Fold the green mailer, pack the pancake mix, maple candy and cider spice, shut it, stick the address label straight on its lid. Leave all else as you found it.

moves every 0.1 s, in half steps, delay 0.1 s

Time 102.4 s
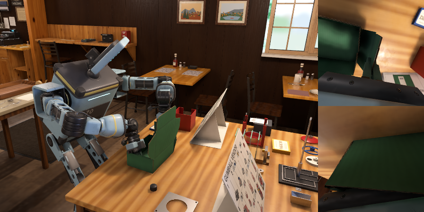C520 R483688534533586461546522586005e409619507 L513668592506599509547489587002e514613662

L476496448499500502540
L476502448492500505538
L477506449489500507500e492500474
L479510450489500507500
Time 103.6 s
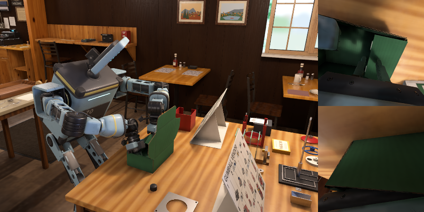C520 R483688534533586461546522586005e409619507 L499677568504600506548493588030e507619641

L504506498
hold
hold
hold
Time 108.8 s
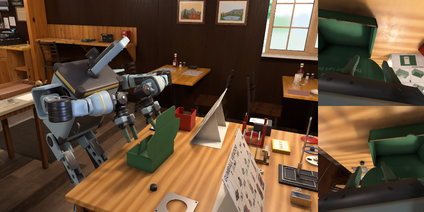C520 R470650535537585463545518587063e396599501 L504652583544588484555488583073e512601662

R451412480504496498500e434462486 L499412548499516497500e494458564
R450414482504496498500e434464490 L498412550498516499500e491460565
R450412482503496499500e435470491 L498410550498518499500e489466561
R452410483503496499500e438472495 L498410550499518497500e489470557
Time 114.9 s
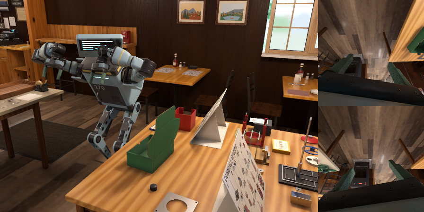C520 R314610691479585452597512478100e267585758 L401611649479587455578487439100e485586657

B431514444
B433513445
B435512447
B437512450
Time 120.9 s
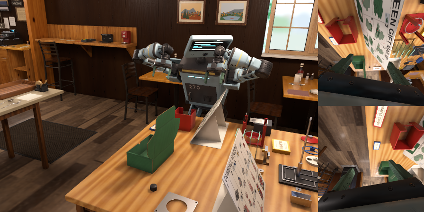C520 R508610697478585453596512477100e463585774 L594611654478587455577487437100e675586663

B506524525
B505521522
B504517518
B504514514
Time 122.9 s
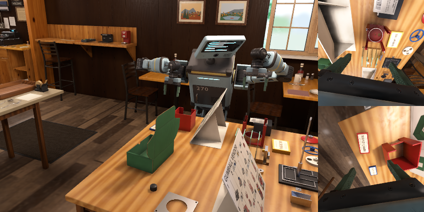C520 R526645695492599486586500450092e472598751 L650611619491596474587495451110e714594666

R497580540524528484500 L580502434518494494500
R497550524515516490500 L577504435516494496500
R499516509505506496500 L578508433516492496500e477490488
L577522435515492495500e473490486
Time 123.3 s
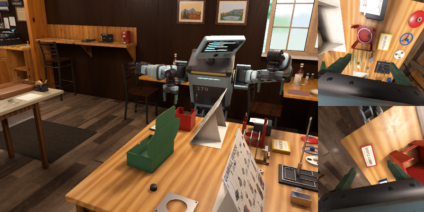C520 R525658702500600500577500437092e469607754 L665612606495599485589498454110e712595665

Re502492501 L571538440515494495500
L560560448512494496500
L547578458509496496500
L529594471505498496500
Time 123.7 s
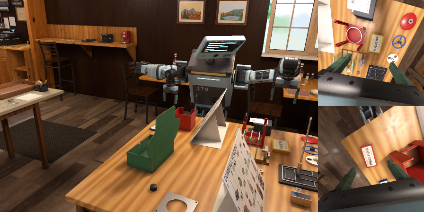C520 R525658702500600500577500436092e469606755 L682622592498600498591501459110e706595661

L515602483502498497500
L507606492e525542506
L502606497
L499606497
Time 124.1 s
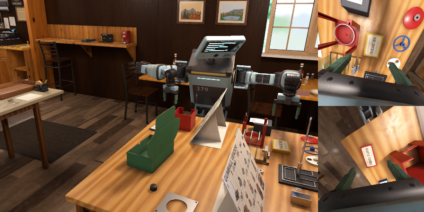C520 R525658702500600500577500436092e469606755 L686645589500600500592500460110e708604660

L498598499
L498560499
L500520500
hold
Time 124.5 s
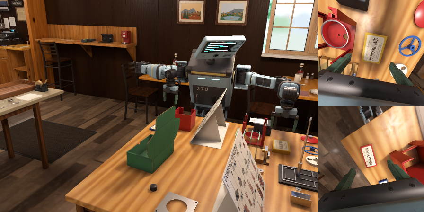C520 R525658702500600500577500436092e469606755 L685661589500600500592500460110e711612661

hold
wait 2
R498500499
R497500501 L498500499
hold
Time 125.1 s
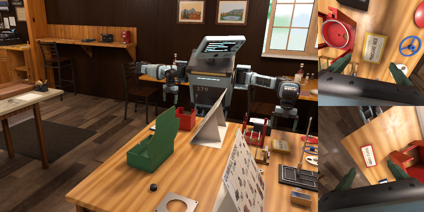C520 R525658702500600500577500436092e469606755 L685661589500600500592500460110e711612661

hold
hold
R493536503500498500500 L505534499500498500500
R487570506500496500500 L511570497500494500500
R485584505500496500500 L511584497e503526502
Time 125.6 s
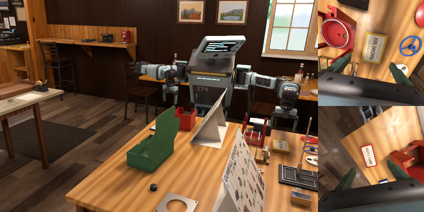C520 R524661702500600500578500437092e469607756 L686664589500600500592500460110e711613661

R491580504500496500500 L507580497500498500500
R495578504 L503578499500498500500
R499574502 L502576501
R500558500 L500558500
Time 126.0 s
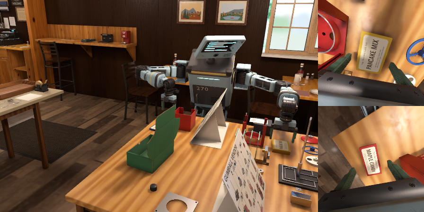C520 R522679703500600500579500439092e468615757 L687682589500600500593500463110e711620661

R500540500 L499538497
R500524500 L498522499
R500516500 L500516500
Re499494497
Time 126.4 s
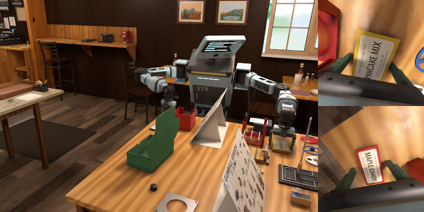C520 R522689703500600500579500439092e468619756 L687691588500600500593500463110e710624661

L500502500e499496497
R500498500
R500500500500500500460 L500498500500500500471
R499502502500500500460
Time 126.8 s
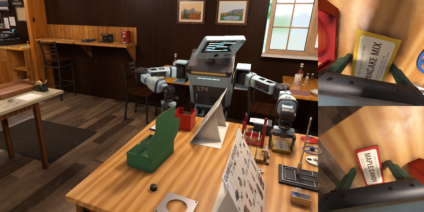C520 R522690703500600500579500439092e468618756 L687692588500600500593500463110e710623661

R500500500500500500462
hold
hold
hold
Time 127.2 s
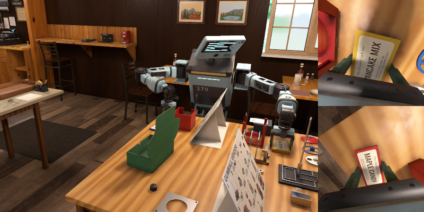C520 R522690703500600500579500439057e468618756 L687692588500600500593500463094e710624661

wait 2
R500478500 L500478500
R500454500 L500450500
R500424500 L500416500
R500400500 L499392502
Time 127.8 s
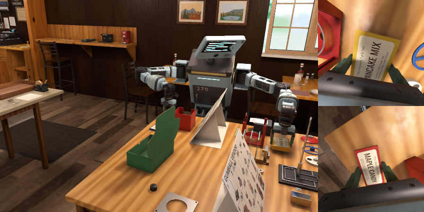C520 R522683703500600500579500439057e468617756 L687685588500600500593500463094e711622661

R498388499 L499380502
R500388496 L502382501e497450498
R505392489e509448489 L502386501
R508396479 L500388500
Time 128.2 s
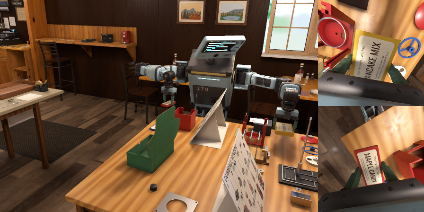C520 R522659703500600500579500439057e468609758 L687660588500600500593500463094e711613661

R512402470 L499390502
R515406464 L499392502
R517408461 L497394505
R518408459 L490396508
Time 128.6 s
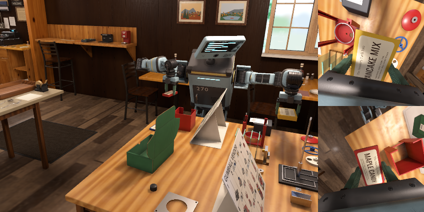C520 R525638696500600500579500439057e472598751 L687636588500600500593500463094e708603660

R518408459e532448459 L478400521500502500500e479450504
R518408459e535446462 L462410535e491456511
R517408461 L447430552e506466513
R516414463 L434452563e516472519
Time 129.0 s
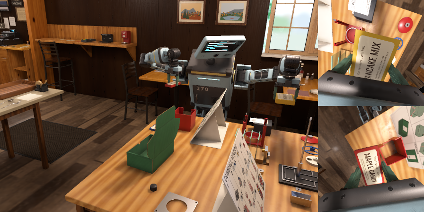C520 R529617687501600500579500439057e479588742 L681616594500600500593500463094e703593661

R510446476 L428472568e520484517
R504482493 L423486573e516492512
L419494575e513496510
R497500501 L419498575e504496505
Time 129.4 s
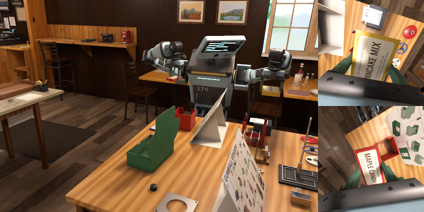C520 R531608683500600500579500439057e484581737 L665611609500600500593500463094e707589664

L420498573500500500500e496494500
R500500500 L420500573e490496497
L420500573e483490494
L420502573e478486494
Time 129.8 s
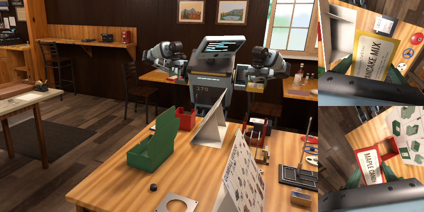C520 R530608683500600500579500439057e484581737 L650610623500600499593499463094e707588664

L419500575e470482491
L419500575e464482490
L419500572e457478490
L423500568
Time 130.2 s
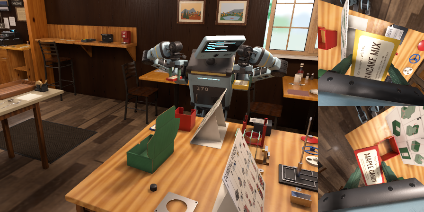C520 R530608683500600500579500439057e484581738 L631610642501600500593499463094e701584663

L452500544
L483500516
hold
hold
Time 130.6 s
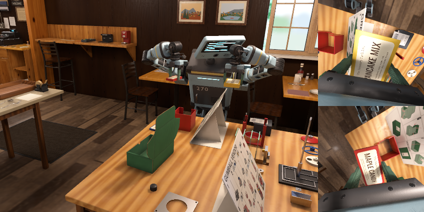C520 R530608683500600500579500439057e484582738 L623610649500600500593500463094e695581662

hold
B499497497
B498494492
B496489487
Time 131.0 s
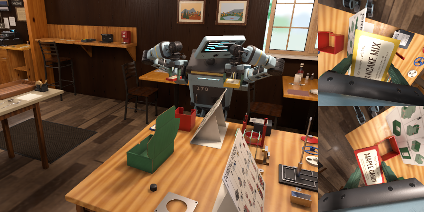C520 R530608684500600500579500439057e484582738 L622611649500600500593500462094e694581662

B494485482
B493481476
L498498503 B492478471
B490474468
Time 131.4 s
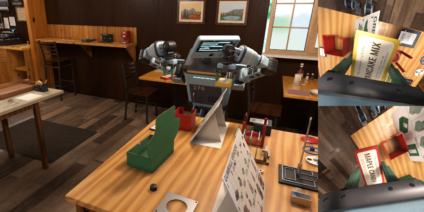C520 R519608695500600500575500434057e477582749 L609610654500600500590500457094e683581662

B488471464
B487469461
B487467458
B486465456
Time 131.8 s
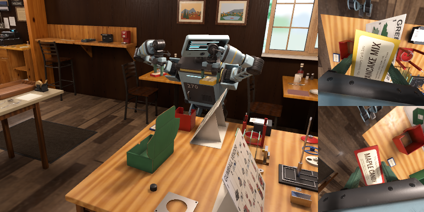C520 R500608716500600500567500426057e466582773 L585610665500600500585500447094e661581664

B486463454
B485463453
B485463453
B485463453
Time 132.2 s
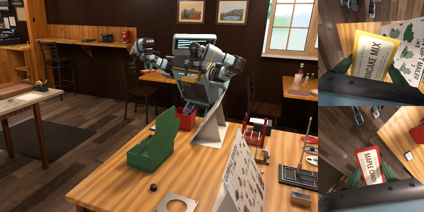C520 R483608740501600500558500418057e455582806 L561610680500600500578500437094e633581670

B485464454
B486466456
B487467459
B488469462
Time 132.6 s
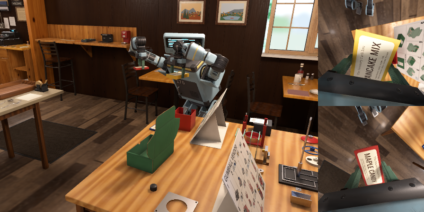C520 R466608774501600500544500410057e449582839 L534610703500600500567500426094e607581681

B489472465
B491476469
B492479473
B493483478
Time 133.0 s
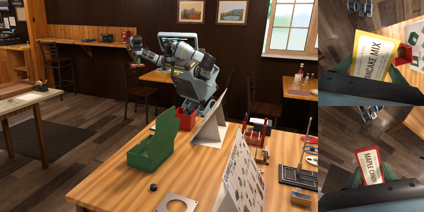C520 R458608798501600500535500406057e447582866 L518610720500600500559500419094e587581691

B495487483
B497491488
B498495494
B501497498
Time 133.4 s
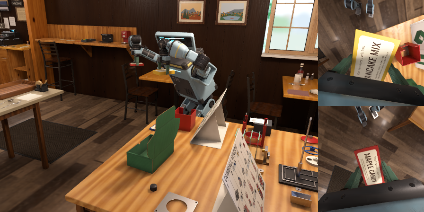C520 R455608809501600500530500405057e448582879 L512610728500600500555500417094e578581697

B508495498
B516489495
R493502500500500500500 B525483492
B532477489
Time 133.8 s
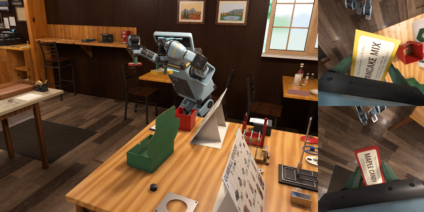C520 R452607810500600500530500405057e444581881 L508610728499600500555501416094e573581697

B538473487
B543469486
B548466485
B550465484
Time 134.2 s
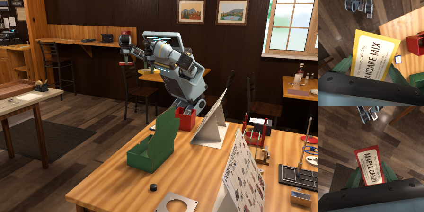C520 R428608815500600500526500403057e427581886 L480610732500600500551500414094e548581698

B551464483
B551464483
B550465484
B547467485
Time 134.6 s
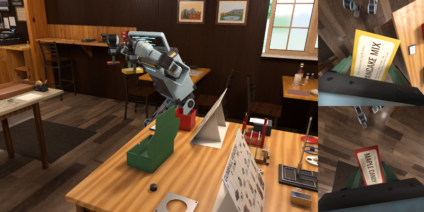C520 R399608823500600500521500402057e402581894 L447610737500600500547500411094e514581700

B543469486
B538473488
R504498500 B531478490
B524484492
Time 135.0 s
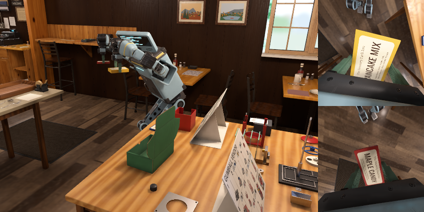C520 R379608830500600500517500401057e382581901 L424611742500600500543500410094e485581703

B516489495
B508495498
B503499501
B505500504
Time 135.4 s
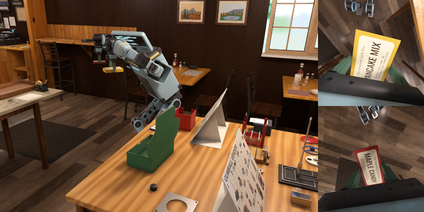C520 R369608833500600500515500401057e373581904 L413611745500600500542500409094e474581704

B511499509
B518498513
B524498517
B529498521
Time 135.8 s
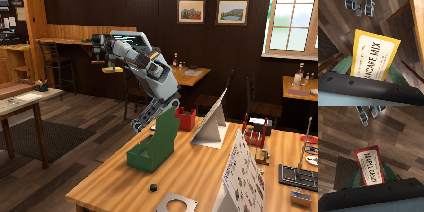C520 R365608827500600500518500402057e368581900 L411610740500600500545500410094e473581702

B533497525
B538497529
B543497532
B547497536
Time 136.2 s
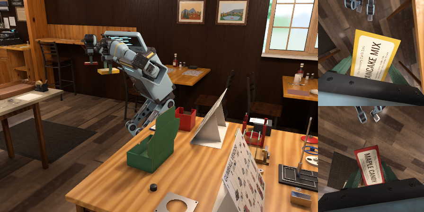C520 R353608812500600500526500404057e351581885 L405610728500600500552500414094e470581696

B551497539
B555497542
B559496544
B562496547
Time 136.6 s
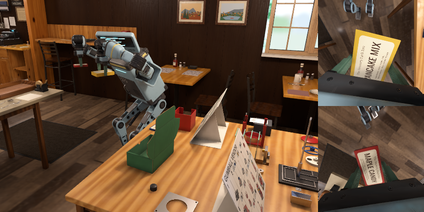C520 R336608785500600500538500407057e326581859 L399610709500600500562500421094e467581685

B565497549
B567497551
B569497553
B571497554
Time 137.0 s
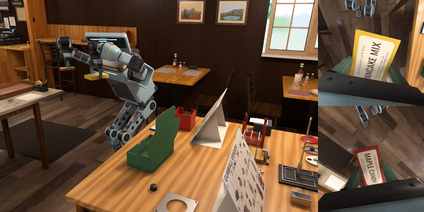C520 R320608750500600500551500414057e300581823 L393610684500600500573500431094e464581671

B573497555
B574496556
B574496556
B574497556
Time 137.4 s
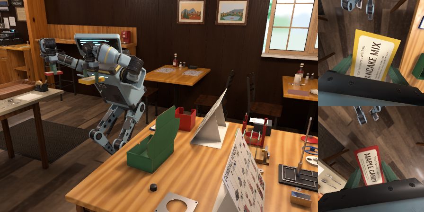C520 R308608708500600500565500424057e276581777 L392610656500600500583500445094e464581655

B573497556
B573497555
B572496554
B570496553
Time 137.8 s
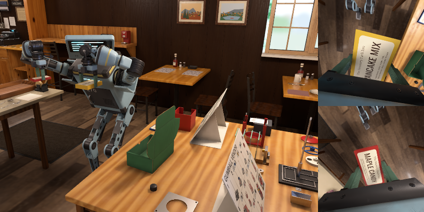C520 R304608665500600500577500436057e261581728 L395610628500600500591500459094e467581639

B568497552
B566497550
B563497548
B560497546
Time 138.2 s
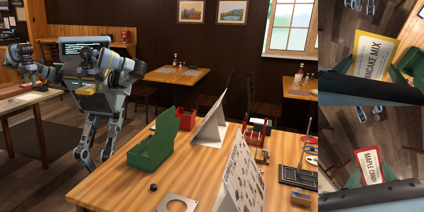C520 R307608626500600500586500449057e254581680 L402611602500600500597500474094e472581625

B556497543
B552496540
B549496537
B545497534
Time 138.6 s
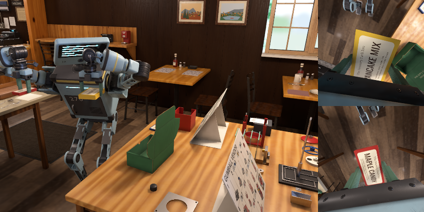C520 R313608594500600500592500460057e255581639 L411611583500600500599500487094e477581614

B540498530
B534498526
B529498522
B525498519
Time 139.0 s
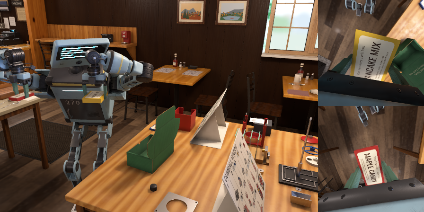C520 R321608572500600500595500468057e258581611 L419611570500600500600500495094e482581606

B520498515
B514498511
B508499506
B503500503
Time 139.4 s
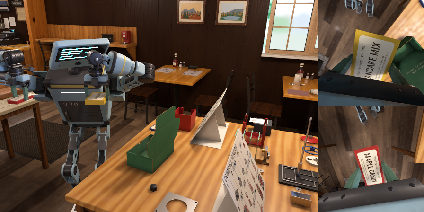C520 R324608562500600500596500472057e261581597 L423611564500600500600500500094e485581602

B502499506
B504498514
B507496525
B511495535
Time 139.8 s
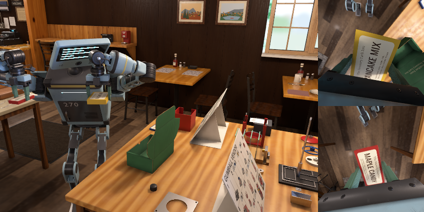C520 R327608560500600500597500475057e263581593 L426610565500600500600500502094e486581604

B514493544
B516492551
B518491559
B520491565
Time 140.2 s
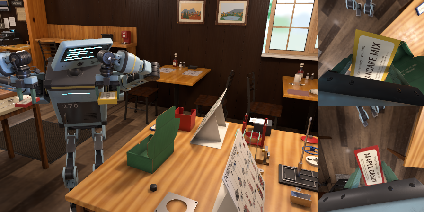C520 R341608549500600500599500489057e271581574 L438610567500600500599500516094e492581613

B521490571
B522490575
B524489578
B525489580
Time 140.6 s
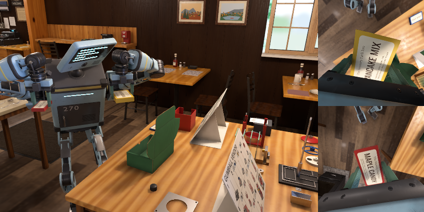C520 R366608536500600500599500511057e292581546 L456610575500600500593500538094e499581631

B525489581
B524489580
B523490578
B522490575
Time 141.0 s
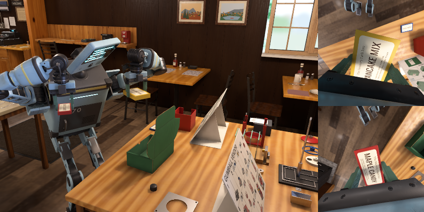C520 R396608527500600500594500535057e321581520 L474611587500600500581500559094e502581652

B521490571
B520491565
B518492559
B516492551
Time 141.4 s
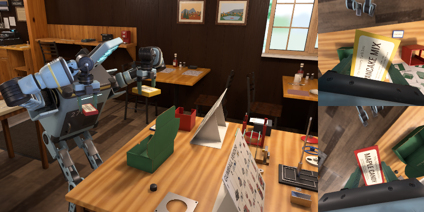C520 R423608527500600500585500553057e353581503 L487610602500600500567500574094e500581671

B513493543
B510495534
B507497525
B504498516
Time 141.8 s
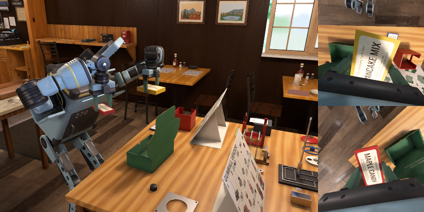C520 R438608529500600500577500563057e373581496 L493610611500600500557500582094e497581683

hold
hold
hold
hold
